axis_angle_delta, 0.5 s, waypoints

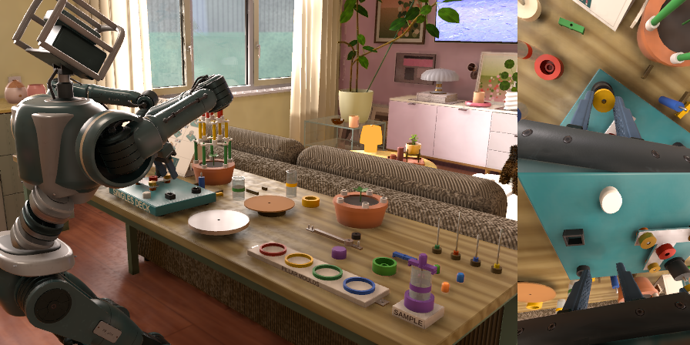R 385 88 111, 47 10 -88, -17 98 1, 40. L 479 284 123, 23 9 -97, 35 -94 0, 31. Base. Camera -532 -1308 562, 66 70 -26, 73 -69 0

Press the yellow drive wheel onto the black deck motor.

right position: -1.6 -10.8 0.0; rotation: 0.05 0.23 -0.97 49.4
left position: 0.0 0.0 0.1; gripper: 2.2
base: 0.0 0.0 0.0
